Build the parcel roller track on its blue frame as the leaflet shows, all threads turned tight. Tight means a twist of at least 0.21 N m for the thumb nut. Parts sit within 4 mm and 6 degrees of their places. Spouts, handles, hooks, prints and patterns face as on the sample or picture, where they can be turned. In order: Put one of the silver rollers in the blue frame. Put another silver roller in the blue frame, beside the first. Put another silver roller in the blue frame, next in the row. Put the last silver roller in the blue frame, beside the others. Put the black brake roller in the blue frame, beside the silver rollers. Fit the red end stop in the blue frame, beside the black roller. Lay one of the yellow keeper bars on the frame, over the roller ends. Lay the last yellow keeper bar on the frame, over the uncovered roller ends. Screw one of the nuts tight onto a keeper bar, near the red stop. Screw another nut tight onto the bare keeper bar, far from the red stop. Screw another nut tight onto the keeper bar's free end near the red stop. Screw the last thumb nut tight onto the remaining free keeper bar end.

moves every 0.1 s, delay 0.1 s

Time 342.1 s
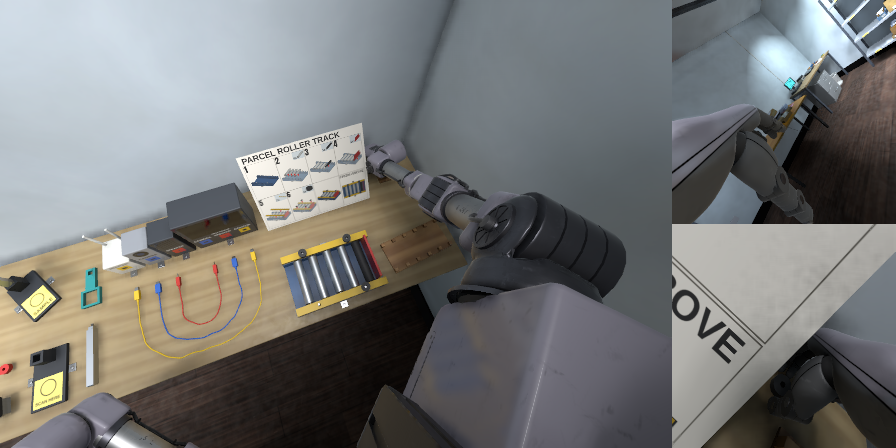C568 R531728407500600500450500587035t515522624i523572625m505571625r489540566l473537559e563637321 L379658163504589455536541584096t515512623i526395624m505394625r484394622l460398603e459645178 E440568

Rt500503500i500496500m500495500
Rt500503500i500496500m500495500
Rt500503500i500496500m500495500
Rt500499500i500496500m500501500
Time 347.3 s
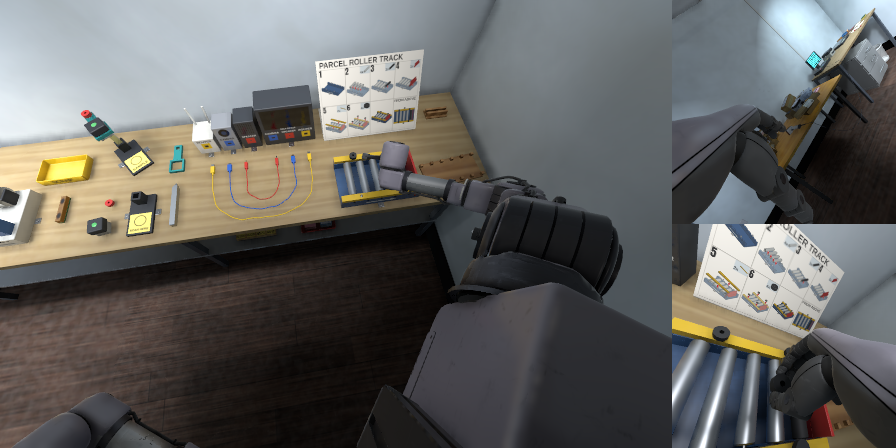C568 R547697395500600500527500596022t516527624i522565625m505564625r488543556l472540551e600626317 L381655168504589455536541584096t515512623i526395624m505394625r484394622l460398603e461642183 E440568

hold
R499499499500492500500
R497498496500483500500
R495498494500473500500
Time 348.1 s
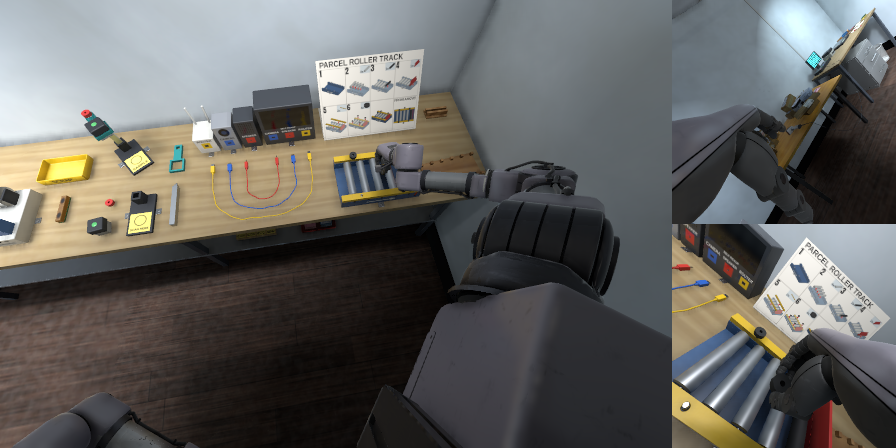C568 R544696391501600500468500595022t516527624i522565625m505564625r488543556l472540551e609615321 L381655168504589455536541584096t515512623i526395624m505394625r484394622l460398603e461642183 E440568

R491498490499456501500
R492498493500461501500
R493499494500467500500
R494499494500471500500
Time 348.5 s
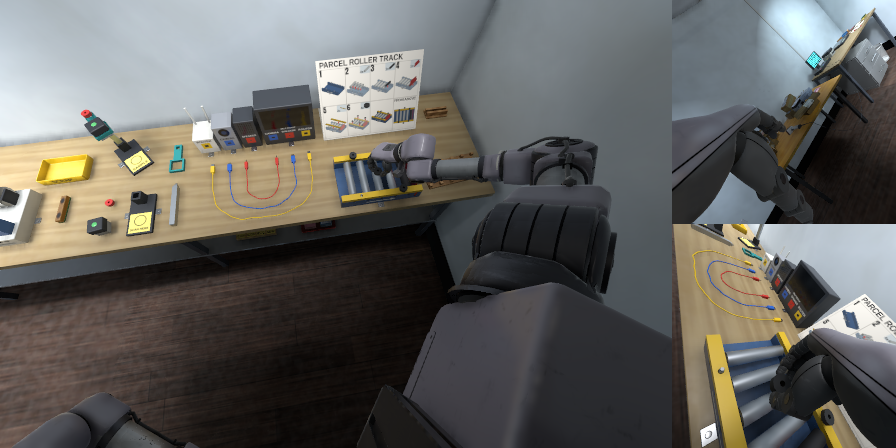C568 R540696387500600500421500561022t516527624i522565625m505564625r488543556l472540551e612604327 L381655168504589455536541584096t515512623i526395624m505394625r484394622l460398603e461642183 E440568

R494499494500472500500
R495499494499473500500
R494499494499473500500
R493499493499469500500t500513497m500494498
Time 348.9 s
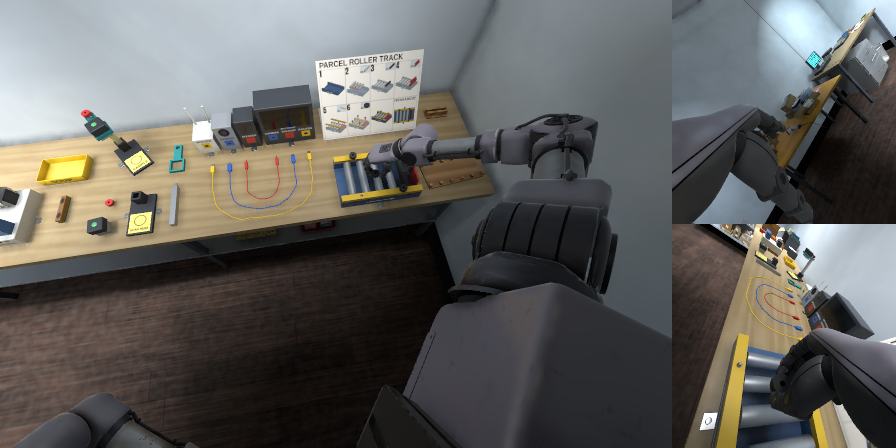C568 R538696384500600500404500526022t516527624i522565625m505564625r488543556l472540551e608597335 L381655168504589455536541584096t515512623i526395624m505394625r484394622l460398603e461642183 E440568

R492499490499462500500
R490498489499457500500
R490499488499455500500
R490500489499455500500
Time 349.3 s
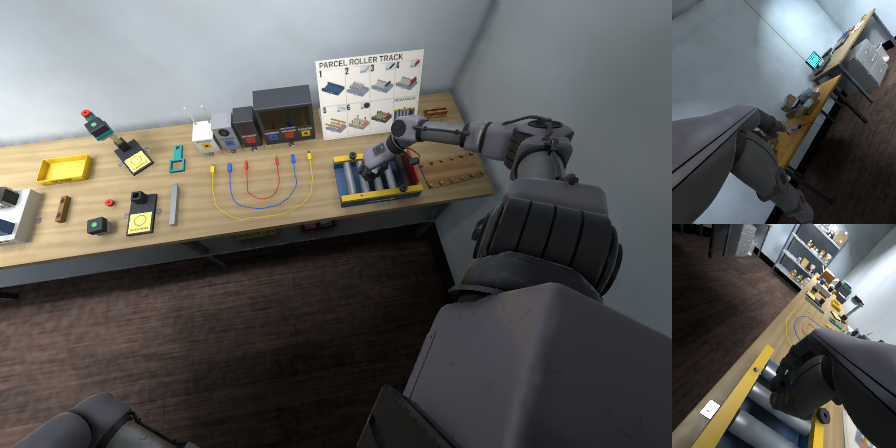C568 R534695381500600500404500473022t515527624i522565625m505564625r488543556l472540551e602602337 L381655168504589455536541584096t515512623i526395624m505394625r484394622l460398603e461642183 E440568

R491501489500455500500
R491502489500455499500
R491504489500455499500
R490505489499456499500
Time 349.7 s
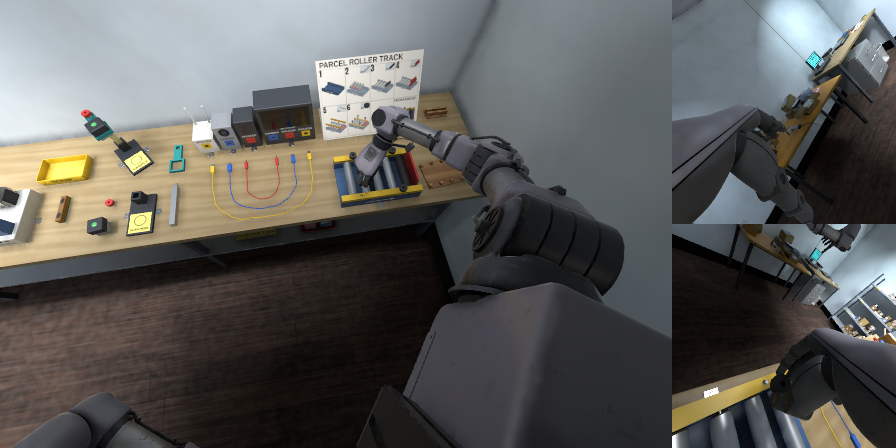C568 R531696377499600501439500420022t515527624i522565625m505564625r488543556l472540551e587617336 L381655168504589455536541584096t515512623i526395624m505394625r484394622l460398603e461642183 E440568

R491506489500457498500
R493508491500463498500
R495510494500474498500
R498509496500484498500
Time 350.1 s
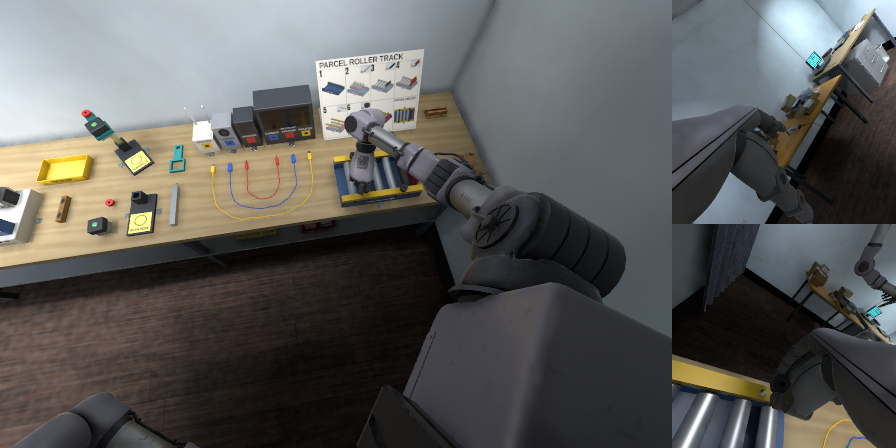C568 R527699373499600500491500400022t515527624i522565625m505564625r488543556l472540551e568627333 L381655168504589455536541584096t515512623i526395624m505394625r484394622l460398603e462642183 E440568

R499506498
R500503499500498499500
R500501500
hold
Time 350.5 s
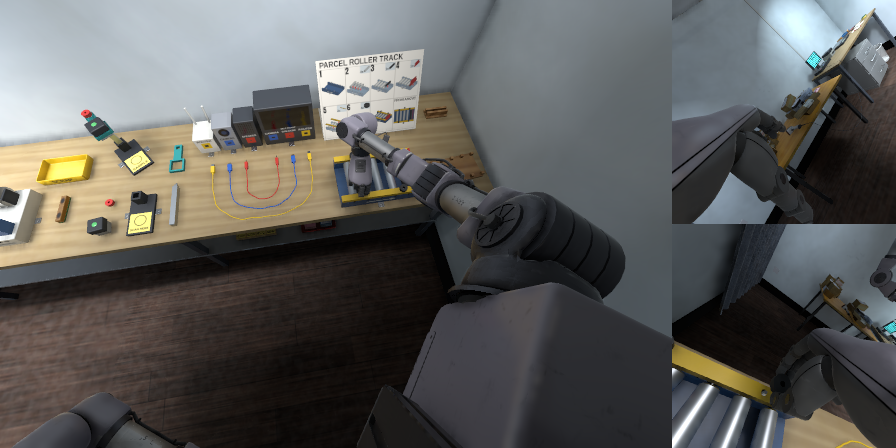C568 R527701372500600500501500400022t515527624i522565625m505564625r488543556l472540551e562630331 L381655168504589455536541584096t515512623i526395624m505394625r484394622l460398603e461642183 E440568

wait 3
R501507500
R502514500
R501518500
R500517500
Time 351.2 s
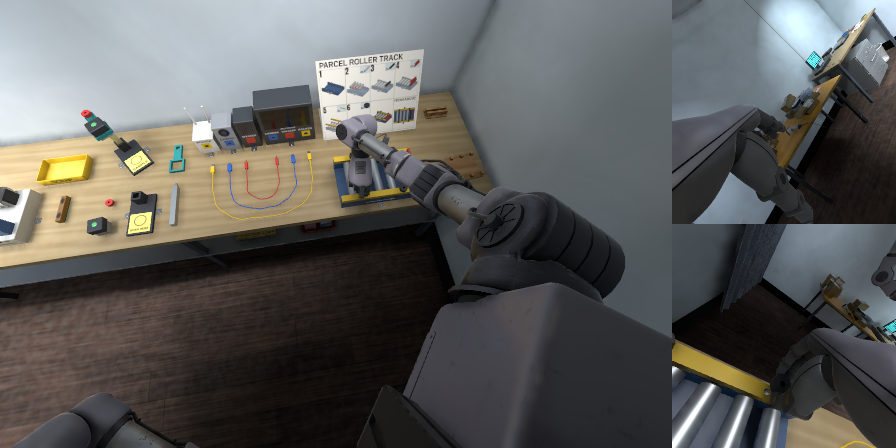C568 R527704372500600500501500400022t515527624i522565625m505564625r488543556l472540551e560630331 L381655168504589455536541584096t515512623i526395624m505394625r484394622l460398603e461642183 E440568

R500513500t502513497
R501509500
hold
R500501500
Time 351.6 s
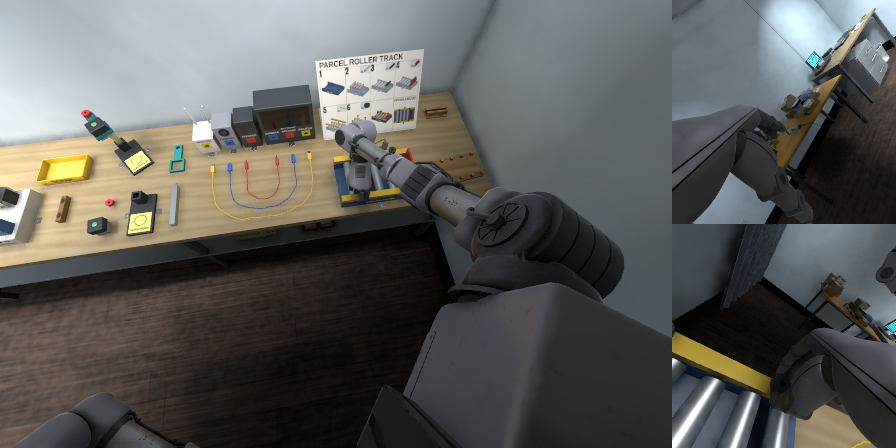C568 R527709372500600500501500400022t515527624i522565625m505564625r488543556l472540551e554630331 L381655168504589455536541584096t515512623i526395624m505394625r484394622l460398603e461642183 E440568

hold
hold
R501500500500502500500
R501500500500505500500
R501500500500508500500t502512497i500495499m500494498
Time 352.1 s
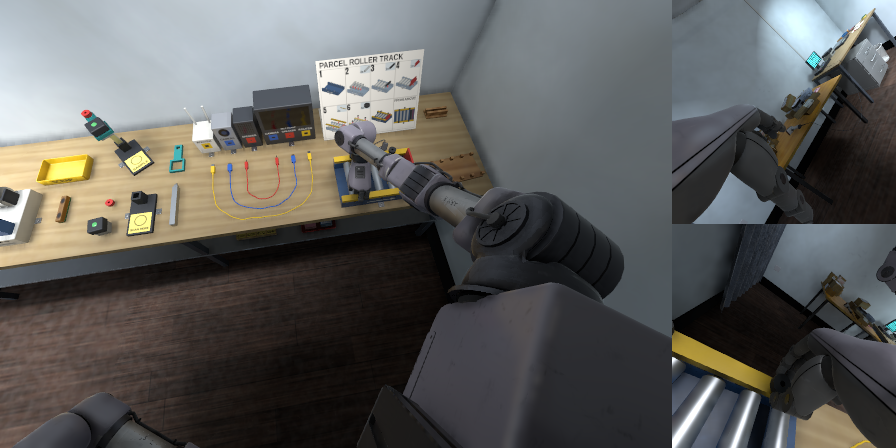C568 R527709372500600500500500400022t515527624i522565625m505564625r488543556l472540551e555630331 L381655168504589455536541584096t515512623i526395624m505394625r484394622l460398603e461642183 E440568

R500501500500512500500t502511497
R501501500500521500500
R501501500500532500500
R501501500501543500500
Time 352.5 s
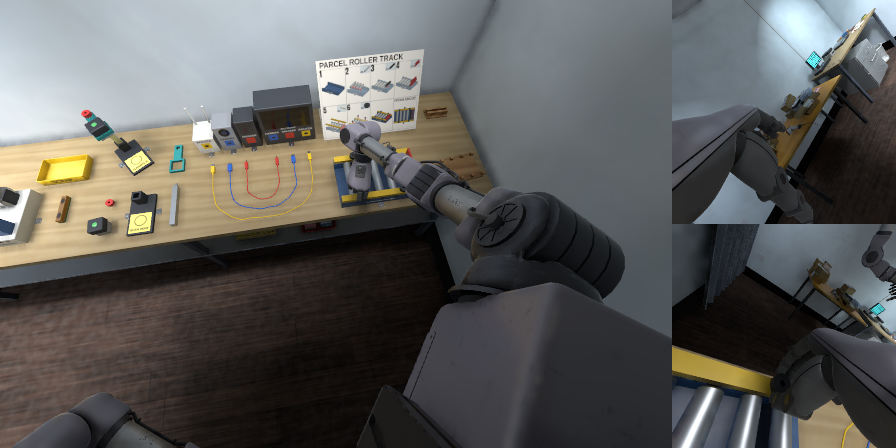C568 R527710372500600500481500402022t516528624i522565625m505564625r488543556l472540551e560630331 L380655168504589455536541584096t515512623i526395624m505394625r484394622l460398603e461642183 E440568

R501501500501552500500
R502501500500557500500
R502501500500557501500
R502501500501555501500
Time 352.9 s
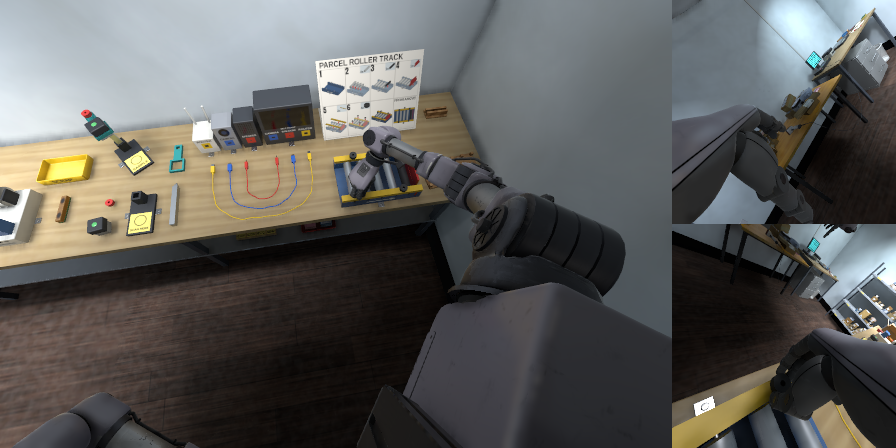C568 R527710372501600500423501437022t516528624i522566625m505564625r488543556l472540551e583626329 L381655168504589455536541584096t515512623i526395624m505394625r484394622l460398603e461642183 E440568

R502501500501550501500
R502502500501546500500
R502502500501543500500t501509498
R501501500501540501500
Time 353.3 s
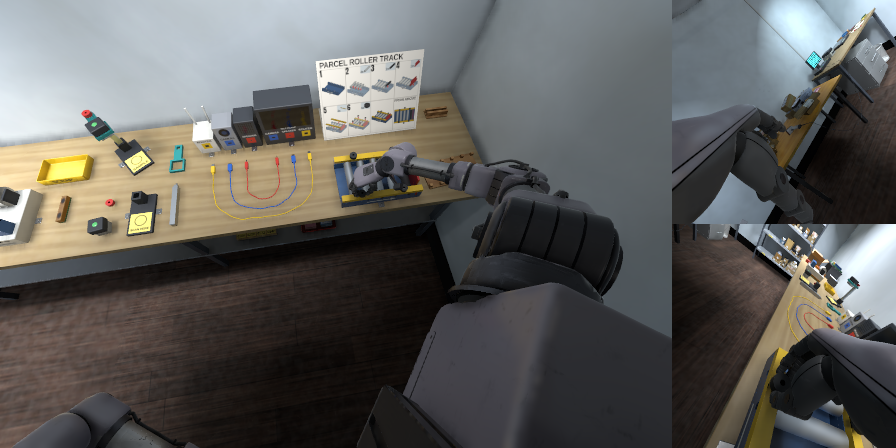C568 R527710372501600500400501505022t516528624i522566625m505565625r488543556l472540551e601621323 L380655168504589455536541584096t515512623i526395624m505394625r484394622l460398603e461642183 E440568

R501501500501539501500
R501501500501541500500
R501501500501542500500
R501502500501547499500
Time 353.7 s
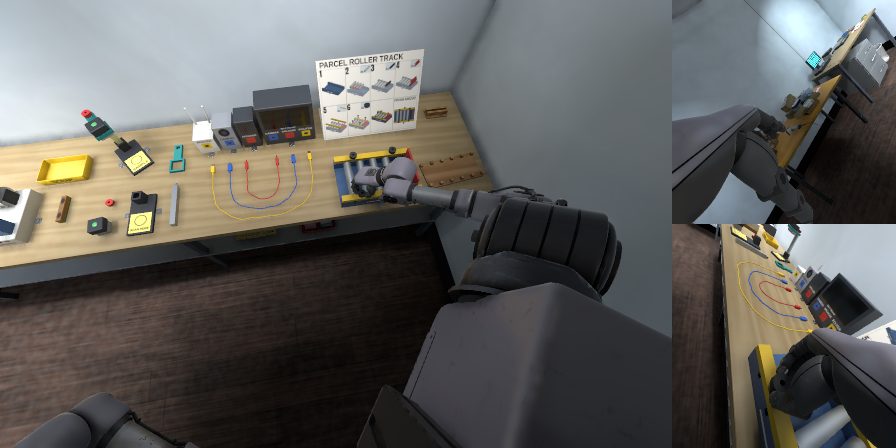C568 R527709372500600499419501559022t516528624i522566625m505564625r488543556l472540551e604628310 L381655168504589455536541584096t515512623i526395624m505394625r484394622l460398603e462642183 E440568

R501502500501553499500
R500501500501556499500
R500501500501558499500
R500501500501559499500
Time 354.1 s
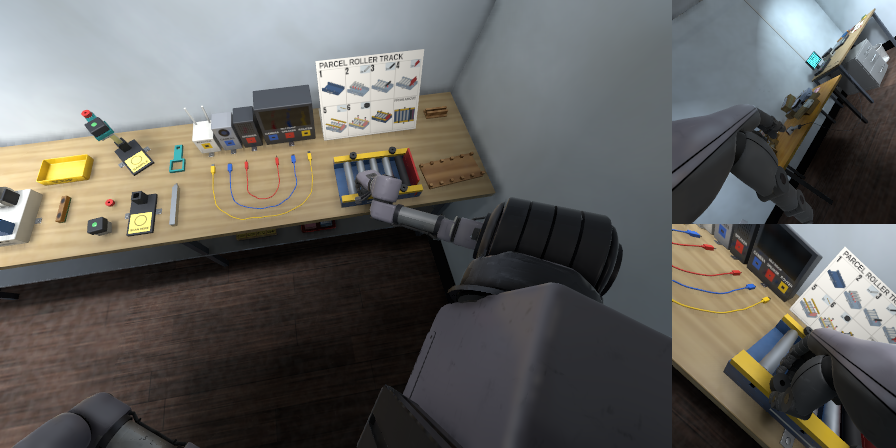C568 R527710372499600499478501597022t516528624i522566625m505564625r488543556l472540551e594639298 L381655168504589455536541584096t515512623i526395624m505394625r484394622l460398603e462642183 E440568

R500501500501558498500t499510497m500495498
R500501500500557498500
R500501500500558498500
R500501500500558499500
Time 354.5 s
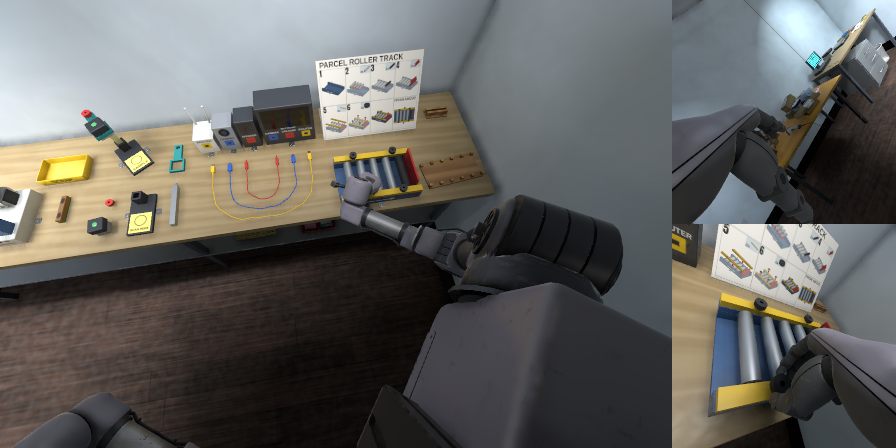C568 R527710372499600500557501582022t515527624i522565625m505563625r488543556l472540551e572647296 L380655168504589455536541584096t515512623i526395624m505394625r484394622l460398603e462642183 E440568

R500500499500557499500t502511498m500496499
R500500499499552499500
R500500500499546499500
R500500500499529499500
